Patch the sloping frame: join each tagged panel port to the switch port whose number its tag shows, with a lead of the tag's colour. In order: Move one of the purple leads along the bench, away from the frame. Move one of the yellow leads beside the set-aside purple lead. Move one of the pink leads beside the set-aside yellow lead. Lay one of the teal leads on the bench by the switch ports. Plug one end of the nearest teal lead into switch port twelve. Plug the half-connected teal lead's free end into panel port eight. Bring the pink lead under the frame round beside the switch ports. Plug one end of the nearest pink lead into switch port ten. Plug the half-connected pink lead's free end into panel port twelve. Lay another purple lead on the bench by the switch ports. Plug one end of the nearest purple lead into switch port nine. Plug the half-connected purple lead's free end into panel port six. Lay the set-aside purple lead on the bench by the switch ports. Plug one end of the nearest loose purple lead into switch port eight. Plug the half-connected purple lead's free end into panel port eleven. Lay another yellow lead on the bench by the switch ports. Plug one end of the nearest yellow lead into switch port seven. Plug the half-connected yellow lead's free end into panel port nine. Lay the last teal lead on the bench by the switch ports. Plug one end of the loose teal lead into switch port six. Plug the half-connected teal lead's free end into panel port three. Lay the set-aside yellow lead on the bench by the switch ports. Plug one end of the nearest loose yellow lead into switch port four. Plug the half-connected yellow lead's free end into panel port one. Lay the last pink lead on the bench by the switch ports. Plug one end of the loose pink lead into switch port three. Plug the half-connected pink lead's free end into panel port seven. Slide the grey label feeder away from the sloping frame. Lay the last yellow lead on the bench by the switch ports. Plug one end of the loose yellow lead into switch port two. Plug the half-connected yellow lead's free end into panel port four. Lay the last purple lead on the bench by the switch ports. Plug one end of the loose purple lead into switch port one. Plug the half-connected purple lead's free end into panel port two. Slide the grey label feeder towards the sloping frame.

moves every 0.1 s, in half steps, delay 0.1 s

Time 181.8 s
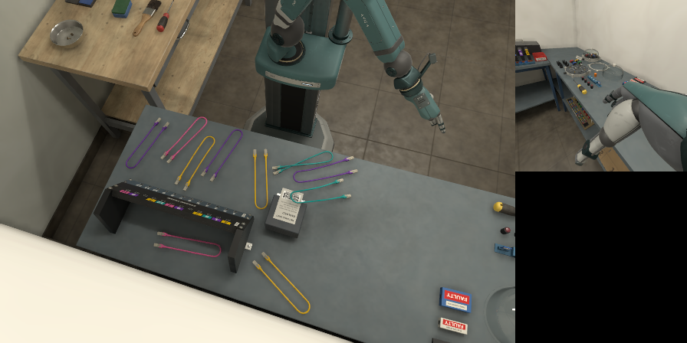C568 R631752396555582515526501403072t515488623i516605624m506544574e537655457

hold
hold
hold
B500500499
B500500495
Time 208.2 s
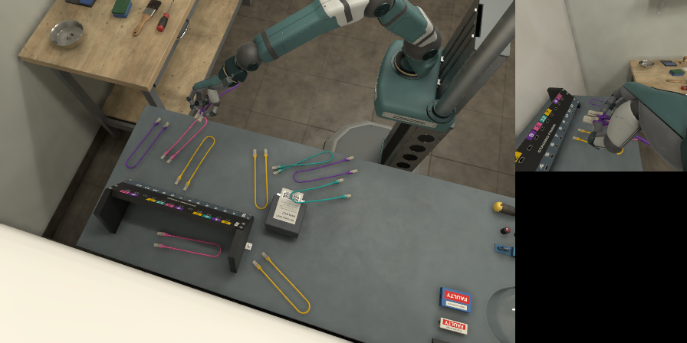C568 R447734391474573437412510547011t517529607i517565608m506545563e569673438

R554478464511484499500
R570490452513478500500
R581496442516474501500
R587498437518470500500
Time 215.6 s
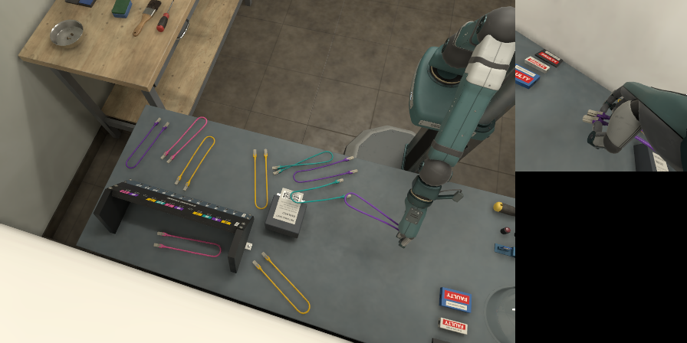C568 R598768305506600496451499413011t518529607i518565608m506545563e635666400

R542580487498492501500
R549576486500490500500
R552570484500490500500
R556568483500490500500
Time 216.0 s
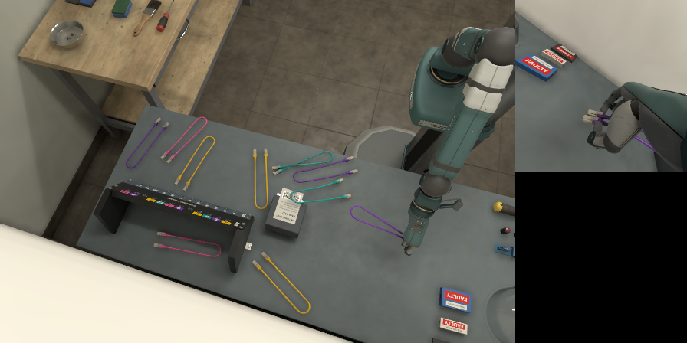C568 R608787302506600496457499410011t518529607i518565608m506545563e635672392

R558566482500490500500
R556562483500490500500
R554558483500490500500
R546554485500492500500
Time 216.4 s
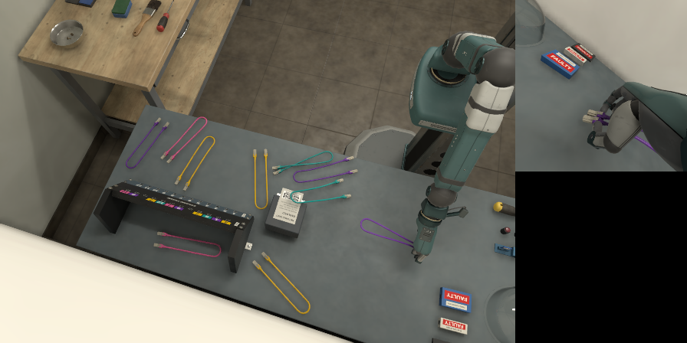C568 R617799298506600496463499407011t518529607i518565608m506545563e637680383

R537548489498492501500
R525538493
R518530496500496500500
R514524496
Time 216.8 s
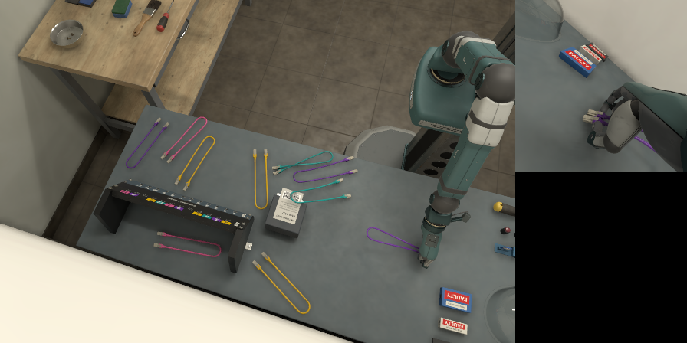C568 R625809296506600496468498405011t518529606i518565608m506545563e639686377

R512522497500498500500t500506498
R508514498
hold
Rt501506498
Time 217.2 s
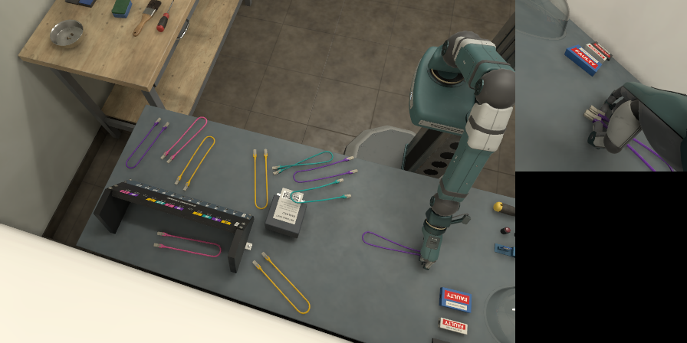C568 R627813295507600496470499405011t517529606i518565608m506545563e640689375

hold
hold
R500500500
hold
hold
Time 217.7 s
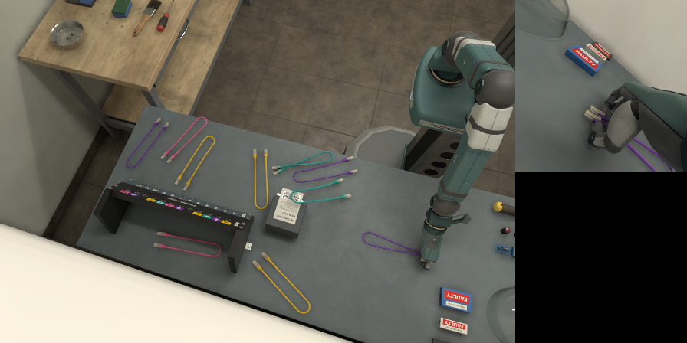C568 R628813295507600497470499405011t517529606i518565608m506545563e640689375

hold
R500500500
hold
hold
hold
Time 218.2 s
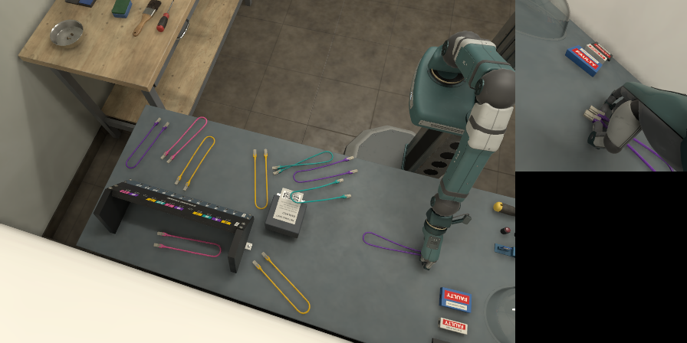C568 R628813295507600497470499405011t517529606i518565608m506545563e640689375

Rt501505498i500494497
R498502501t500502499i500498499
R498504501t500499500i500501500
Rt499497500i500503500
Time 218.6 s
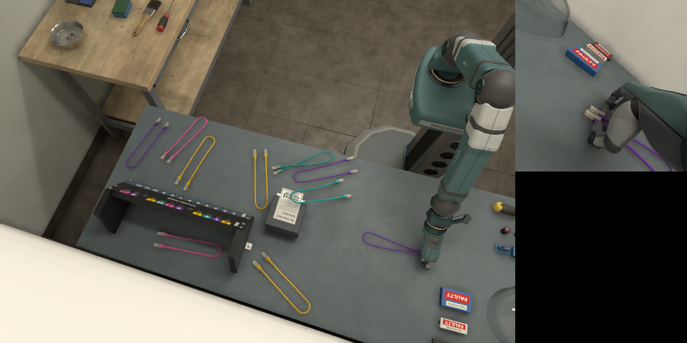C568 R628813295507600497470499405011t517529606i518565608m506545563e640689375

R498502501t499494502i500505500
Rt499492501i499507500m500499505
Rt500495500i499505500m500498507
Ri499502500m500499508
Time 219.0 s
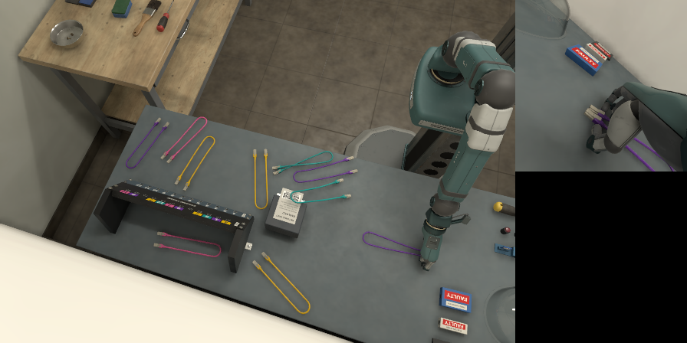C568 R628814295507600497470499405019t517524607i518570608m506545564e640690375

R500498500m500500506
R496486502t500501500m500500505
R493470503500502500500m500500503
R495452503
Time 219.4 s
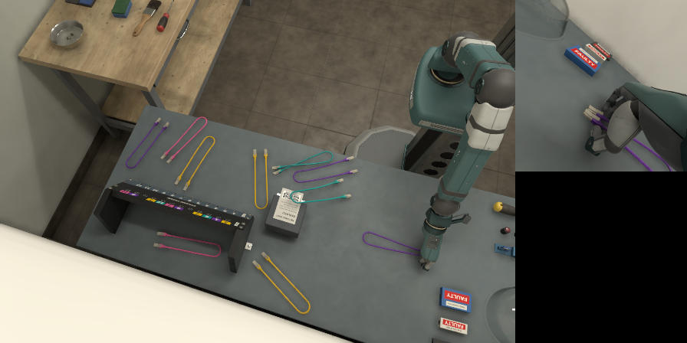C568 R627813295507600497470499405022t517521607i517572608m506543572e640689376

R502440499500500500500
R506442499
R506454499
R504474498
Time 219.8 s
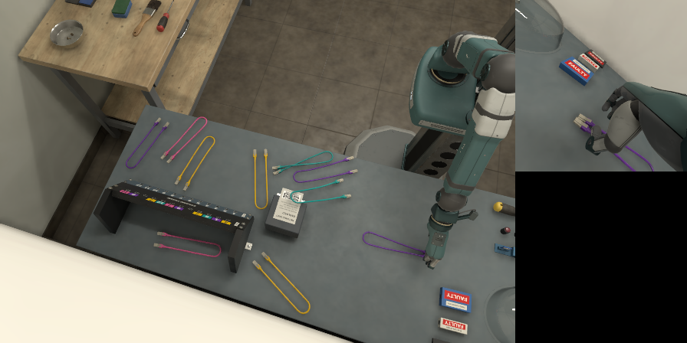C568 R627801295507600496469499405021t517522607i517572608m506543574e641682381

hold
hold
hold
B503500500
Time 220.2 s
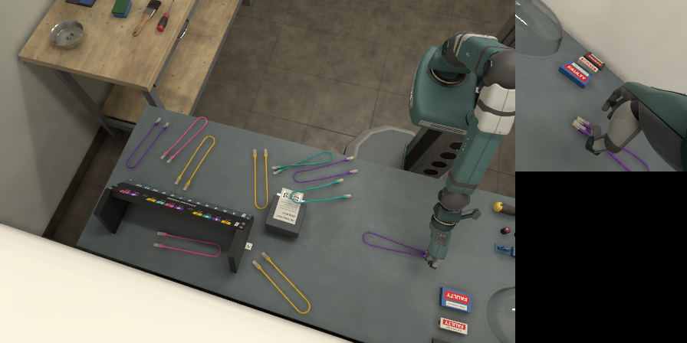C568 R628799295507600497469499405021t517522607i517572608m506543574e641680382

B511500500
B524500500
B538500500
B550500500
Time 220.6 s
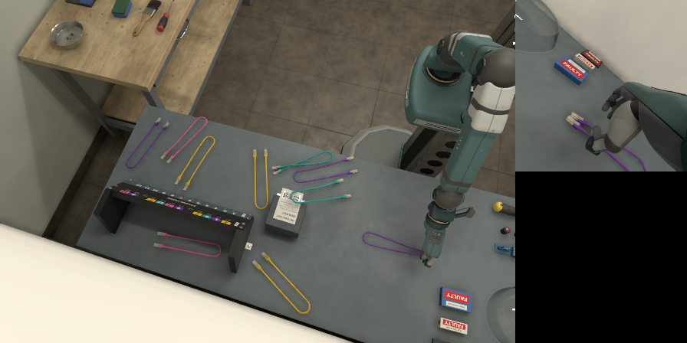C568 R622799297507600497469499405021t517522607i517572608m506543574e637680383

B559500499
B564500499
B564500499
B562500500
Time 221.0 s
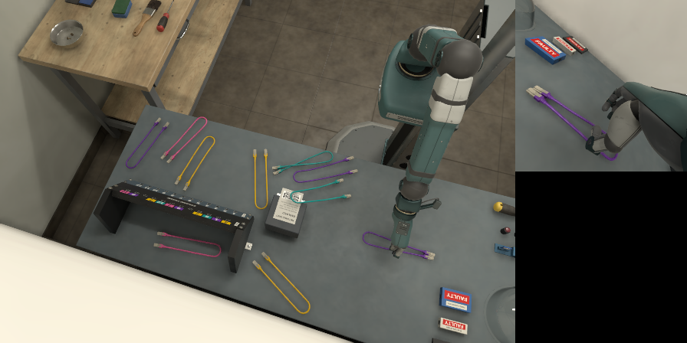C568 R601799303507600497469499405021t517522607i517572608m506543574e615680390

B557500500
B549500500
B538500500
B525500500
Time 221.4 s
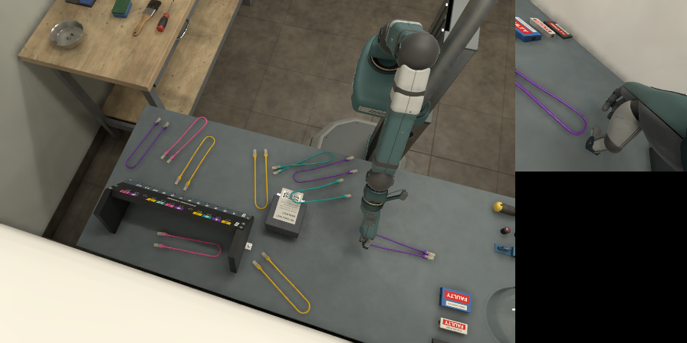C568 R576799311507600496469499405021t517522607i517572608m506543574e592680397

hold
hold
hold
hold
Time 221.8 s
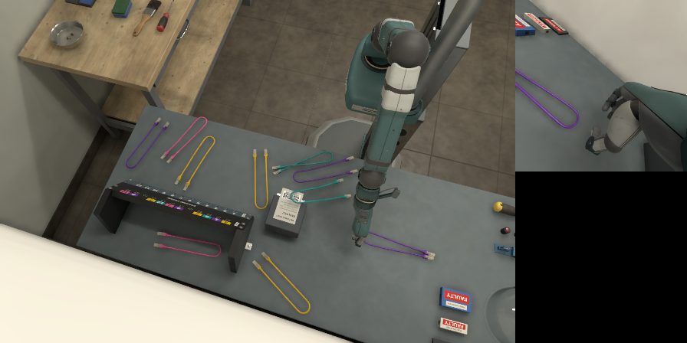C568 R572799313507600496469499405021t517522607i517572608m506543574e586680399

hold
hold
hold
hold
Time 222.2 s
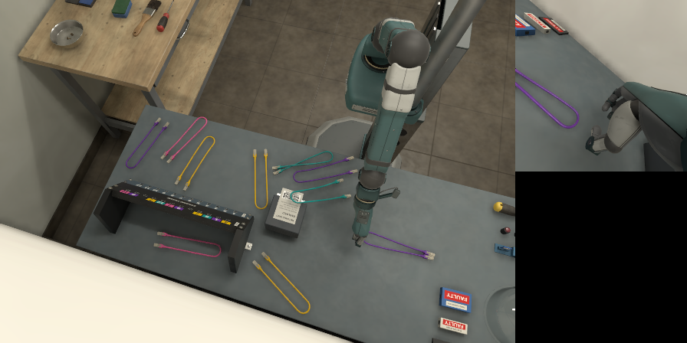C568 R572799313507600497469499405021t517522607i517572608m506543574e586680399

hold
R500482500t498491505i498511507
R500460500t498486512i499511510
R501434502
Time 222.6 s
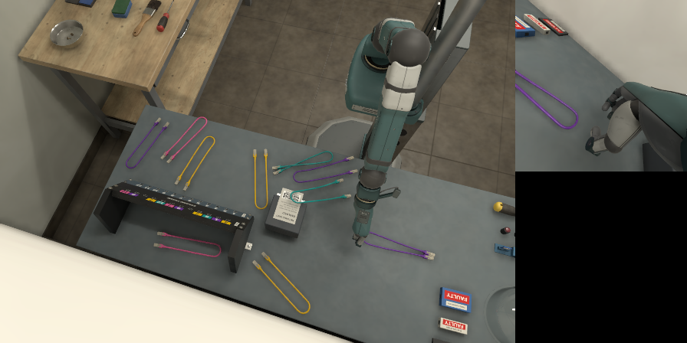C568 R572796312507600496469499405027t516518609i516577612m506543574e586679400

R497416504500502500500t498492507i500506505
R476404511499508498500t498498501
R447408523497518495500t499499500
R412442539494532492500t501500500
